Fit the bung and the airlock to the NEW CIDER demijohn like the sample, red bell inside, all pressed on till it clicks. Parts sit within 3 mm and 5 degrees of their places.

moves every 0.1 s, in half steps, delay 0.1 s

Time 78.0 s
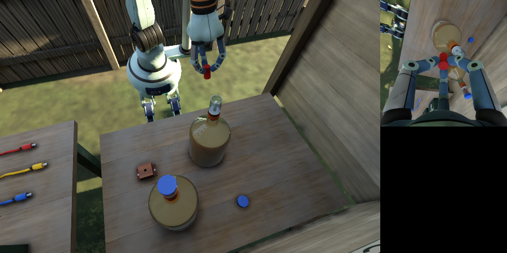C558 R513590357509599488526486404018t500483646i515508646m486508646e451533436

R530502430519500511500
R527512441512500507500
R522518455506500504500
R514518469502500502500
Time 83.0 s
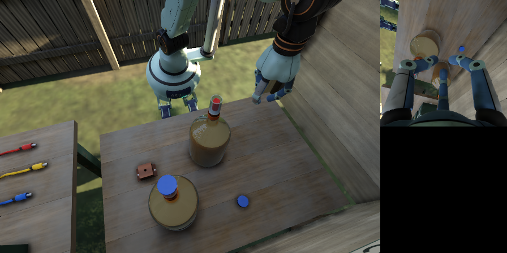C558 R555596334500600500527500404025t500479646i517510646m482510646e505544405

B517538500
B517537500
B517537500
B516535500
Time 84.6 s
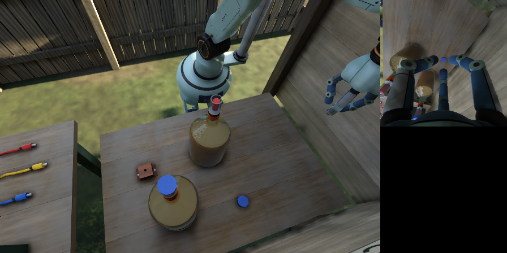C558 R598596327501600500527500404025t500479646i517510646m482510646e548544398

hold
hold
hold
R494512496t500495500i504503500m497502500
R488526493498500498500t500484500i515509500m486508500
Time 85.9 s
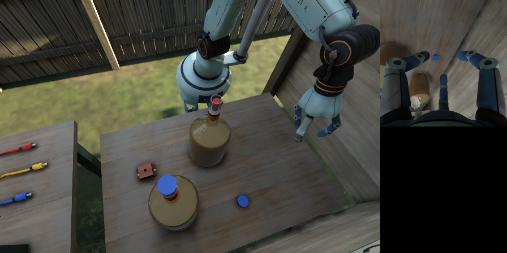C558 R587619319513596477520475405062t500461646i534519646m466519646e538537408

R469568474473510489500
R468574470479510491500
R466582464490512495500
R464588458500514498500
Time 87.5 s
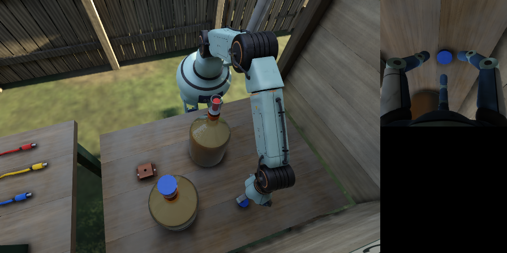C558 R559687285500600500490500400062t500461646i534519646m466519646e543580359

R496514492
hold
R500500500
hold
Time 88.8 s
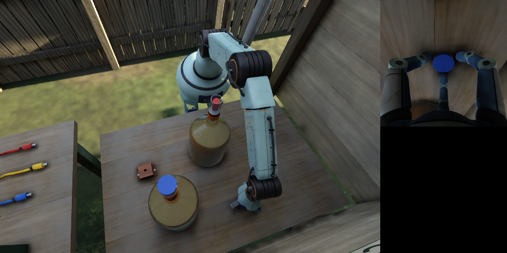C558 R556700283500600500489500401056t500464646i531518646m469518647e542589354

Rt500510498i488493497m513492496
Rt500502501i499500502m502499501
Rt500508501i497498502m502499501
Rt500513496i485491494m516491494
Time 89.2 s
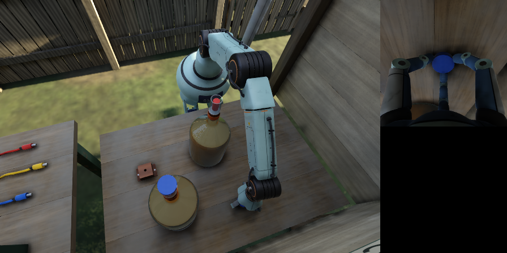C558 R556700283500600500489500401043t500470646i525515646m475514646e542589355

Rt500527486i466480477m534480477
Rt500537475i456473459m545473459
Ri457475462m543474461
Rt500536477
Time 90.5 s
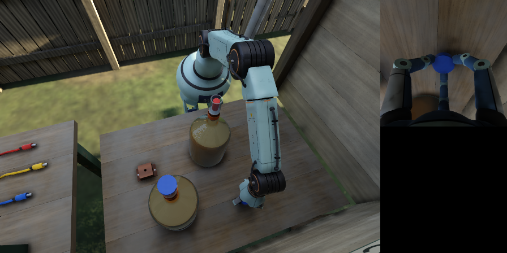C558 R557689286501600496489496401038t500473645i522514645m477514645e542575362

R500404534474504493500
R500408536472504494500
R498412536470504494500
R498416534471506492500
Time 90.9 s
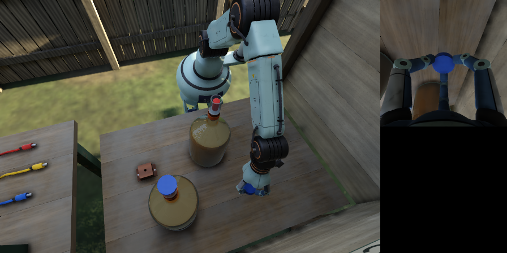C558 R557671292505597478486478403037t500473645i522514645m477514645e540558375

R498412534473506491500
R496408534475506491500
R494404536482506493500
R490404539488506495500
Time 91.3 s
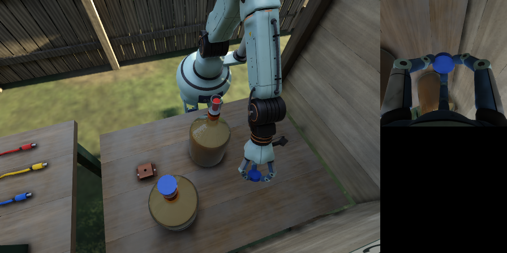C558 R556648300510589456479458412037t500473645i522514645m477514645e535541399

R488404541494506496500
R484404541498506496500
R480408541500506498500
R476408541504506500500
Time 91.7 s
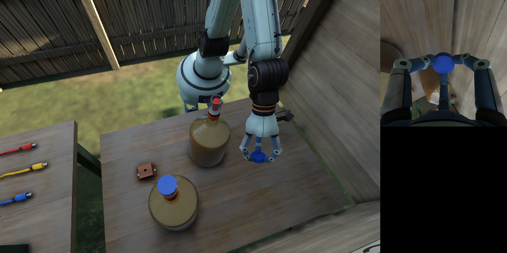C558 R554630307510586451474455415037t500473645i522514645m477514645e532535414

R472416542514506501500
R470424540522506503500
R468434538528506504500
R462442538532504506500
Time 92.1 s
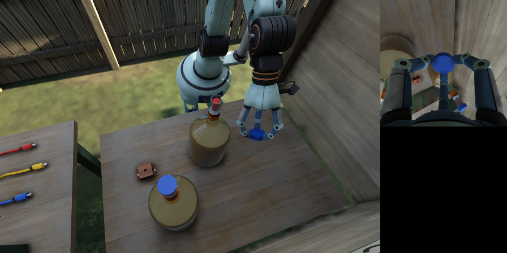C558 R547609318507591460470464412037t500473645i522514645m477514645e529532427

R456446540534504506500
R450454543534504506500
R442462545534504506500
R439470547534504506500
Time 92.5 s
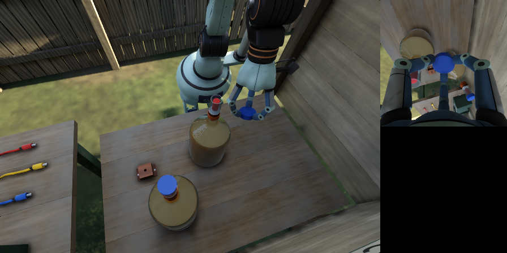C558 R538599327503598480469482407037t500473645i522514645m477514645e529532426

R440480545526502505500
R446488539518502501500
R460498532512500501500
R471504522506500502500
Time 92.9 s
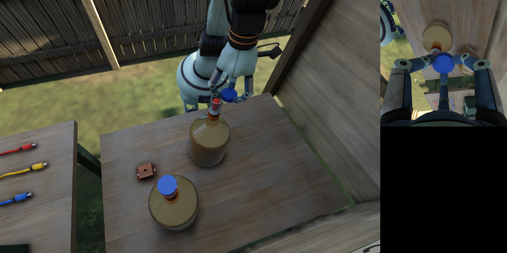C558 R526594337501600499467499406037t500473645i522514645m477514645e530532425

R486504509
R496500502
hold
hold
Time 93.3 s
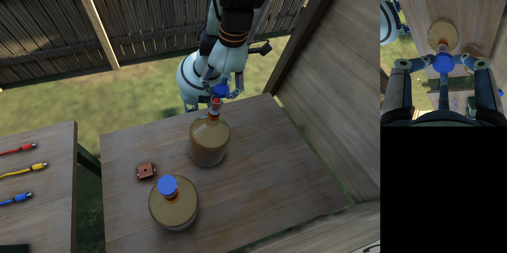C558 R522594340500600501467501406037t500473645i522514645m477514645e530532426

R494516500500502500500
R488530503
R490534503502502500500
R494532502m542473462
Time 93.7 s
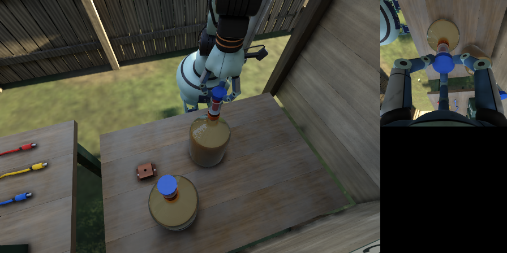C558 R521598341500600501466501406037t500473645i522514645m477514645e530532426

R498526500
R500518500
R500510500
hold
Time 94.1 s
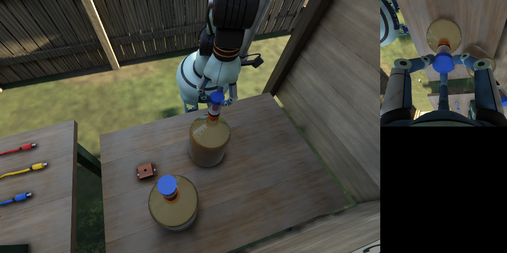C558 R520603341500600502466502406037t500473645i522514645m477514645e530532426

hold
hold
R500506500
R500514500
R500520500
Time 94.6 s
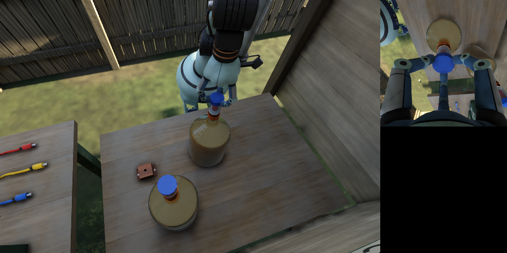C558 R520604341500600502466502406037t500473645i522514645m477514645e530532426

R500524500
R500530500
R500534500i459475466m543475464
R500534500
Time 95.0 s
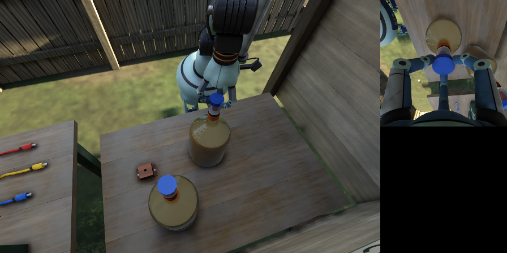C558 R520606341500600501466501406037t500473644i522514644m477514644e530532426

R498530500
R498518500
R500504500
R500498500
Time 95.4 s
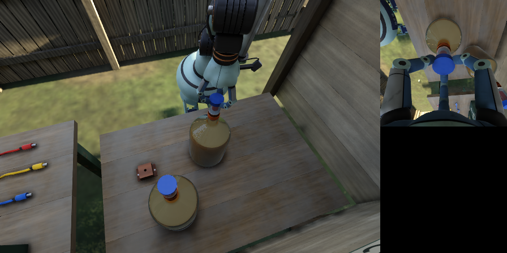C558 R520606341500600502465501406037t500473644i522514644m478515644e530532426

R500494500
R500494500
R500494500
hold
hold
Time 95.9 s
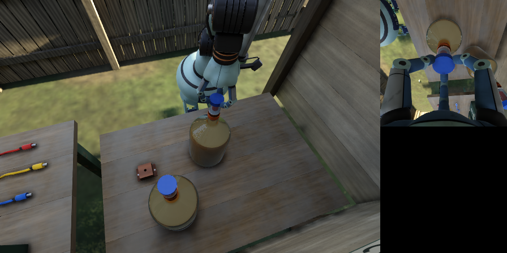C558 R520605341501600502466502406037t500473644i522514644m477515645e530532426

Rt500519492i476485487m525484486
Rt500499500i499500500m501500500
Rt500498500i501501500m499501500
Rt500497500i502501500m498502500
hold
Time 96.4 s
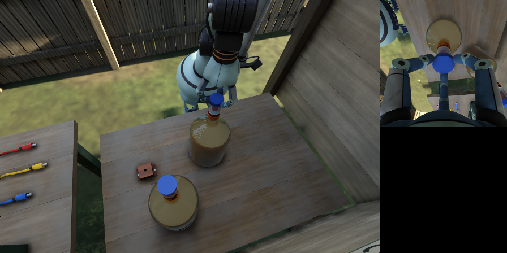C558 R520605341500600502466502406043t500471644i524516645m475516646e530532426

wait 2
Rt500501500
R500494500498500500500t500491501i509505501m490505500
R500480500496500500500t500490502i511505501
R500456502t500490502m490504501
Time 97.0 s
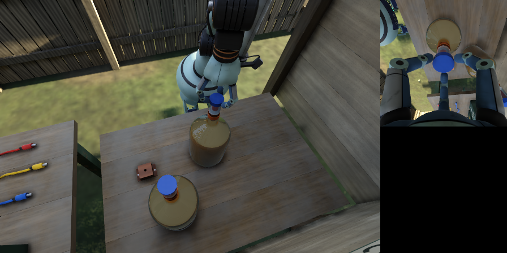C558 R520604341500600501466501406053t500466645i529518646m470519646e530532426

R500430502t500494501i506502500
R500412500i503501500
R500408500m499500500
R500414500
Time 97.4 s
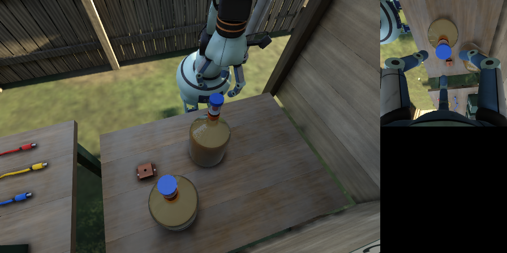C558 R520587341500600500465500406069t500458646i536521646m463521647e531532427

R500420500
R500434500
R500450500
R500468500
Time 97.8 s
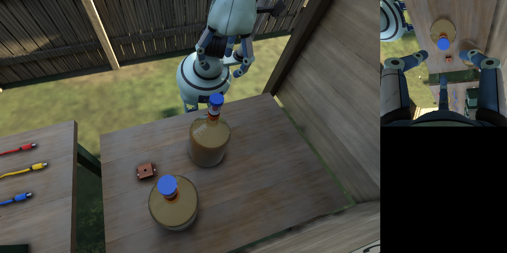C558 R520571341500600500465500406069t500457646i537521646m463521647e530532425

R500480500
R500490500
hold
R500500500
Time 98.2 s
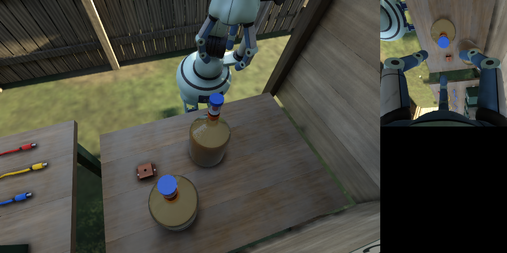C558 R520567341500600500465500406069t500457646i537521646m463521647e530533423

hold
hold
hold
hold
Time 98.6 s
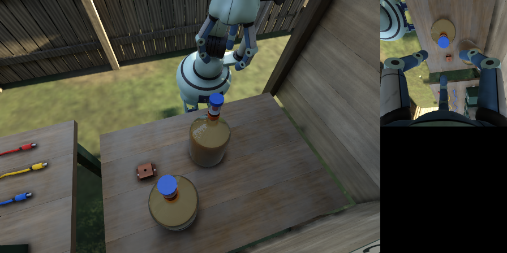C558 R520567341500600500465500406069t500457646i537521646m463521647e530533423

hold
hold
hold
hold
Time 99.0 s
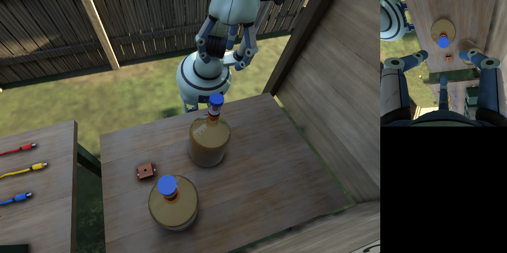C558 R520567341500600500465500406069t500457646i537521646m463521647e530533423

done
